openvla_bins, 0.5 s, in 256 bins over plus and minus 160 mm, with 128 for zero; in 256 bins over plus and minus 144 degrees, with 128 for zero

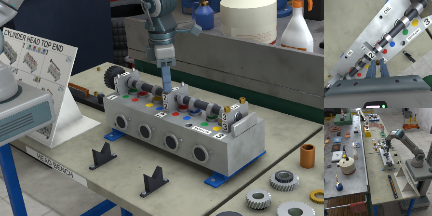R 13 -59 1341, 9 90 43, 9 42 -90, 12. Base. Camera 712, -9 -90 -43

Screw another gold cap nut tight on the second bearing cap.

128 128 128 128 127 128 54 128 128 128
